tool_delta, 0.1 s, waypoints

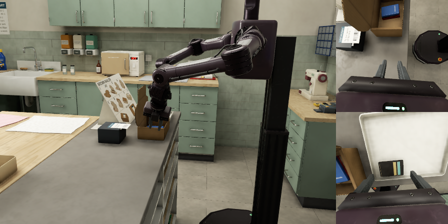R -18 447 1716, 0 100 0, 14 0 99, 103. L -51 398 1248, -11 87 49, 97 20 -13, 30. Base. Camera 517, 0 26 97, 100 -2 0

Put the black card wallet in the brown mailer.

R500500532501501499500 L500500500500500500500 B500499500
